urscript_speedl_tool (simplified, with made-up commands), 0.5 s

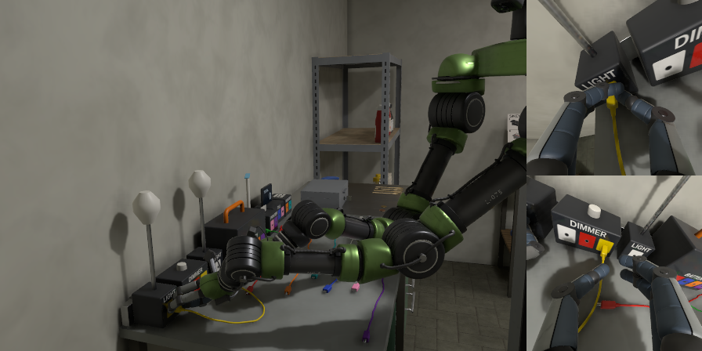R -89 446 1054, -77 43 47, 26 -46 85, 14, tips 0 -16 145, 12 15 147, -12 15 147. L -216 486 931, -87 46 18, 44 55 71, 0, tips 0 9 142, 12 4 140, -12 -17 147. Base. Camera 526, -1 20 98, 100 4 0

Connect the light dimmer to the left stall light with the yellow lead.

right: speedl(in_tool([0.000, 0.001, -0.001, 0.00, 0.00, 0.00]), a=5)
right: rq_move(228)
right: set_thumb([0.000, 0.000, 0.000])
right: set_index([0.000, 0.000, 0.000])
right: set_middle([0.000, 0.000, 0.000])
left: speedl(in_tool([0.001, -0.010, -0.040, 0.00, 0.00, 0.00]), a=5)
left: rq_move(234)
left: set_thumb([0.000, 0.014, 0.006])
left: set_index([0.000, -0.031, 0.009])
left: set_middle([0.000, 0.002, 0.000])
set_base([-0.001, 0.000, 0.002])
